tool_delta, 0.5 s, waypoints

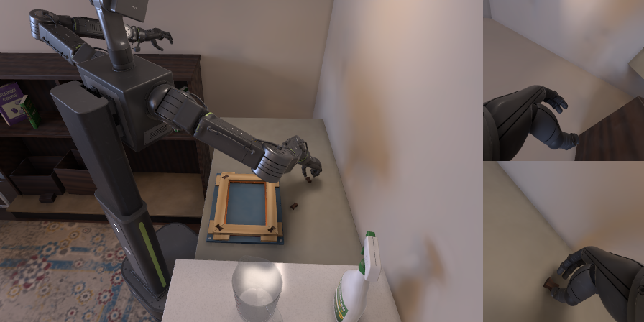R 282 852 871, 0 100 1, 98 0 17, 22, tips 13 22 104, 20 56 105, 5 57 106, -8 34 55, -18 33 50. L -373 502 1420, 40 78 48, -81 55 -21, 45, tips 12 -10 104, 20 -68 105, 5 -68 105, -9 -33 56, -18 -33 50. Base. Camera 881, -1 66 75, 100 1 0

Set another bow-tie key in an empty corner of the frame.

R499502525501499502499t500501500i500499500m500500500r500500500l500500500 L501500499500500500500t500500500i500500500m500500500r500500500l500500500 B500500500
